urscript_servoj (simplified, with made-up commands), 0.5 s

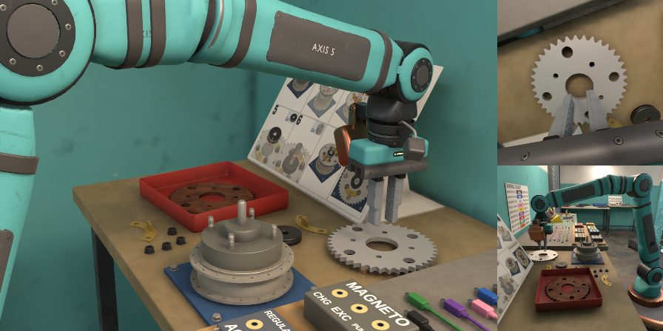R joints -13 14 91 0 75 -73, 770 163 63, 0 1 -100, -100 8 0, 20. Base. Camera 180 -513 438, 44 84 -32, 89 -47 0
servoj([-0.2241, 0.2357, 1.5941, 0.0061, 1.3087, -1.2693])
rq_move(210)
set_base([0.000, 0.000, 0.0000])

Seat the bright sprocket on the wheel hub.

servoj([-0.2228, 0.2391, 1.6131, 0.0025, 1.2821, -1.2742])
set_base([0.000, 0.000, -0.0004])
